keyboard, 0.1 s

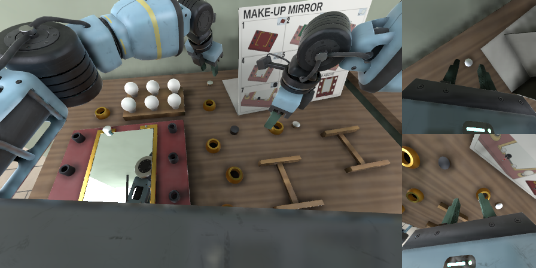R 204 345 266, 0 100 0, 53 0 85, 43. L 31 356 502, 22 93 30, 80 0 -60, 43. Base. Camera 1229, 0 85 52, 100 0 0

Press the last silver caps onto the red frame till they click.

R> d28 f4 w7 L> d2 f7 w1
